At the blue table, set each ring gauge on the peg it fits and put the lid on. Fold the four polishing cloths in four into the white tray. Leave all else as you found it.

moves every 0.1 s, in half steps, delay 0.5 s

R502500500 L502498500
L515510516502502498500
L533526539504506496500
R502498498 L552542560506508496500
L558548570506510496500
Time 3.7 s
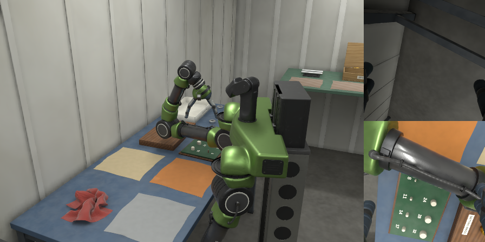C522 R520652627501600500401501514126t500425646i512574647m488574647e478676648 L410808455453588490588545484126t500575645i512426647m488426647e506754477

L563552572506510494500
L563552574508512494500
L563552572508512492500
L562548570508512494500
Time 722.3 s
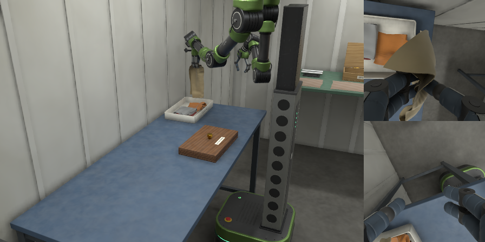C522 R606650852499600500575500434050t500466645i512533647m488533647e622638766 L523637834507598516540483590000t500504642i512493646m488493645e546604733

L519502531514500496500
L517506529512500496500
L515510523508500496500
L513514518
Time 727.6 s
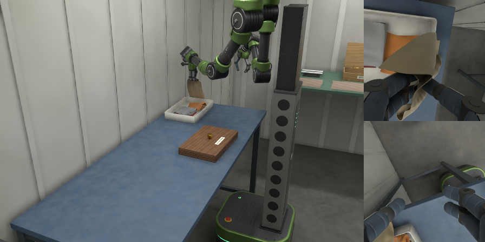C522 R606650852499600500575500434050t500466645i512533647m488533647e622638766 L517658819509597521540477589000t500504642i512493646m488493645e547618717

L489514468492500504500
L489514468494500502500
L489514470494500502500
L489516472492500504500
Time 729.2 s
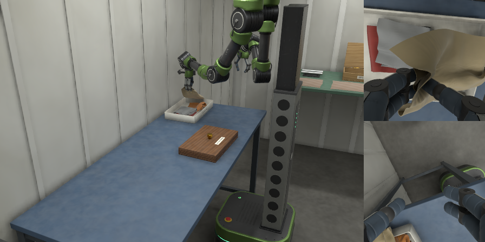C522 R606650852499600500575500434050t500466645i512533647m488533647e622638766 L509670801501600501541499591000t500504642i512493646m488493645e547622711

hold
hold
hold
L498504492
L496510486
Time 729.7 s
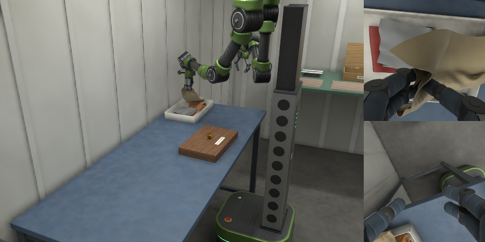C522 R606650852499600500575500434050t500466645i512533647m488533647e622638766 L509671801500600500541500591000t500504642i512493646m488493645e547622712

L493514482
L493514480
L491514480
L491514480
L491514480
L493512480
L493510480
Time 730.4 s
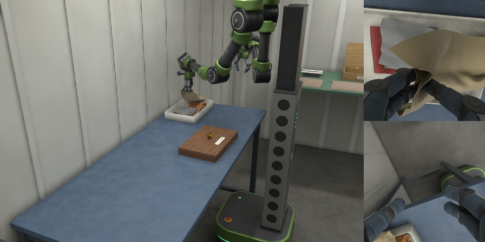C522 R606650852499600500575500434050t500466645i512533647m488533647e622638766 L508673799500600500541500591000t500504642i512493646m488493645e547622710

L491508480
L491508480
L493508480
L496506486
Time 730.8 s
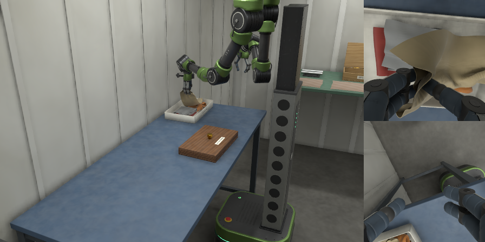C522 R606650852499600500575500434050t500466645i512533647m488533647e622638766 L506675796500600500541500591000t500504642i512493646m488493645e547623709

hold
hold
hold
L502498496
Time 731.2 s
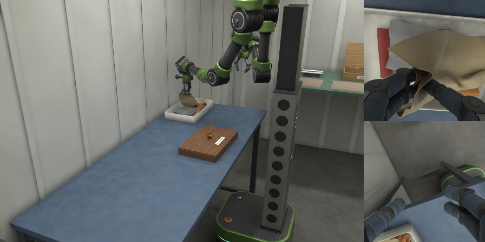C522 R606650852499600500575500434050t500466645i512533647m488533647e622638766 L504677793500600500541500591000t500504642i512493646m488493645e547624707

hold
hold
hold
hold
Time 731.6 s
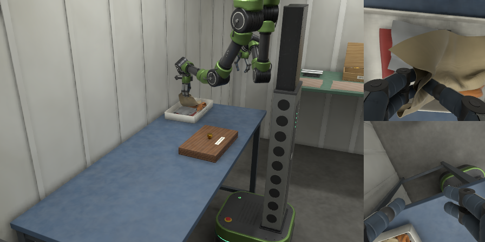C522 R606650852499600500575500434050t500466645i512533647m488533647e622638766 L504678792500600500541500591000t500504642i512493646m488493645e547625706

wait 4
R502504496
R502508496e500510502 L500496498e498510502
R502516498e500518502 Le498516502
R500520498e500526504 Le498524502
R500524498e500528504 Le498526502
R500530498e500534502 Le496530504
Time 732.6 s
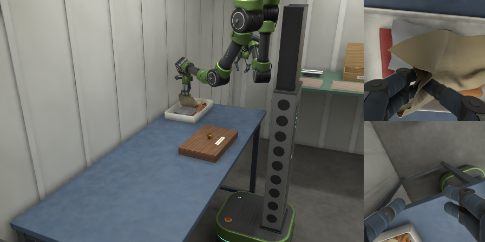C522 R606650852499600500575500434050t500466645i512533647m488533647e622638766 L504678792500600500541500591000t500504642i512493646m488493645e547625706

R502536496e500538502 Le496534504
R502540496e500542502 Le496538506
R502544496e500546502 Le494542506
R502546498e500550502 Le494544508
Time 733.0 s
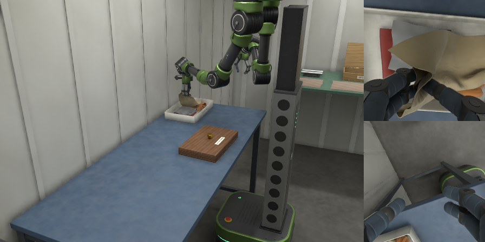C522 R606653852499600500575500434050t500466645i512533647m488533647e622641766 L504678792500600500541500591000t500504642i512493646m488493645e547627706

R502550498e500552502 Le492544508
R502552498e500552500 Le492544510
R500552498e500552500 Le492544510
R500554496e500552498 Le490542510
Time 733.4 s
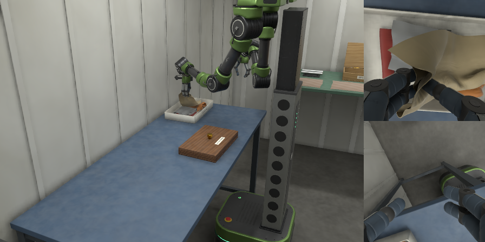C522 R606660852499600500575500434050t500466645i512533647m488533647e622647766 L504678792500600500541500591000t500504642i512493646m488493645e547633706

R500554496e500552498 Le490542512
R502554496e500552498 Le490542512
R502552498e500552500 Le490540514
R502550498e500552502 Le488540514
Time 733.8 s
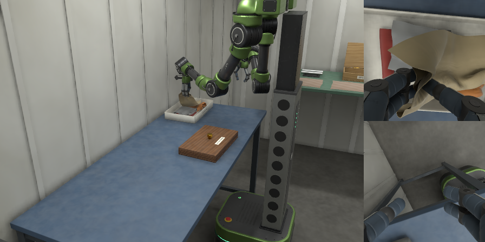C522 R606669852499600500575500434050t500466645i512533647m488533647e622656766 L504677792500600500541500591000t500504642i512493646m488493645e546641707

R500548498e500552504 Le488540514
R500544498e500552506 Le488540514
R500540498e500550506 Le488536514
R502536498e500544504 Le490532512
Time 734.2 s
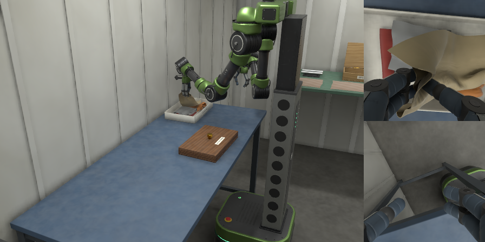C522 R606679852499600500575500434050t500466645i512533647m488533647e622665766 L504678792500600500541500591000t500504642i512493646m488493645e545649709

R502532498e500536502 Le490526510
R502528498e500530500 Le492520510
R502522496e500524500 L502500498e494516508
R502518496e500518500 Le494512506
